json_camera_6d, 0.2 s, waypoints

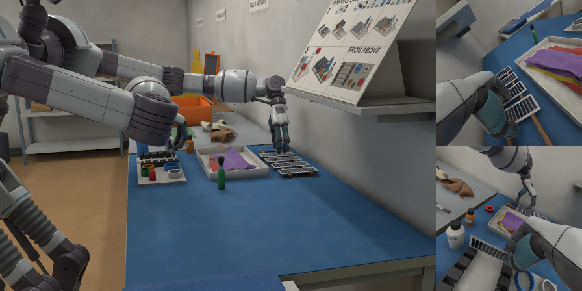R -171 -2 1520, -1 93 36, 98 -6 20, 0, tips 22 47 153, 31 65 155, 6 66 154. L 239 4 1608, 3 97 23, -13 -22 97, 63, tips 21 -16 153, 30 -100 154, 6 -101 154. Base. Camera 455, -2 -97 -25
{"right": {"position": [-0.171, -0.002, 1.520], "rotation": [-0.207, -0.357, 0.911, 0.978, -0.065, 0.196], "gripper": 0.000, "thumb": [0.022, 0.047, 0.153], "index": [0.031, 0.065, 0.155], "middle": [0.006, 0.066, 0.154]}, "left": {"position": [0.239, 0.004, 1.608], "rotation": [-0.991, 0.056, -0.125, -0.134, -0.223, 0.965], "gripper": 0.063, "thumb": [0.021, -0.016, 0.153], "index": [0.030, -0.100, 0.154], "middle": [0.006, -0.101, 0.154]}, "base": [0.000, 0.000, 0.000]}

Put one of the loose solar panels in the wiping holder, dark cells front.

{"right": {"position": [-0.170, -0.002, 1.520], "rotation": [-0.207, -0.356, 0.911, 0.978, -0.071, 0.195], "gripper": 0.000, "thumb": [0.025, 0.064, 0.147], "index": [0.030, 0.054, 0.150], "middle": [0.006, 0.061, 0.152]}, "left": {"position": [0.239, 0.004, 1.608], "rotation": [-0.991, 0.056, -0.124, -0.134, -0.223, 0.966], "gripper": 0.063, "thumb": [0.021, -0.017, 0.153], "index": [0.030, -0.100, 0.154], "middle": [0.006, -0.101, 0.154]}, "base": [0.000, 0.000, 0.000]}
